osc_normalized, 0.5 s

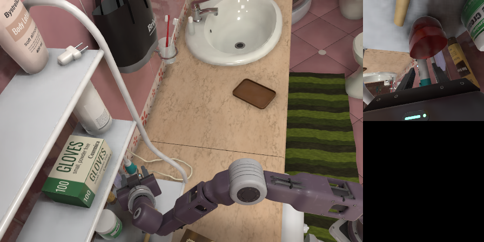R 615 430 178, 82 -10 -57, 13 99 0, 53. Camera 94 427 1002, 58 -21 -79, -52 -84 -15

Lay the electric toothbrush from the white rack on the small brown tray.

[0.000, 0.000, 0.000, 0.000, 0.000, 0.000, 0.99]
